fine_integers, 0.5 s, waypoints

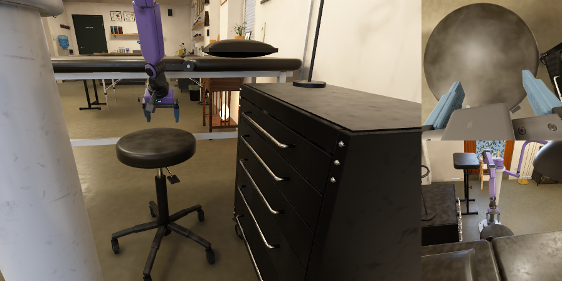R 492 272 114, 38 34 -86, 64 -77 -3, 94. Camera -71 -355 346, 76 54 -37, 58 -81 0
49190,27156,11436,-26823,-9516,-7205,9400

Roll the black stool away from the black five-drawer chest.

50913,33795,4548,-25912,-10556,-8140,9400
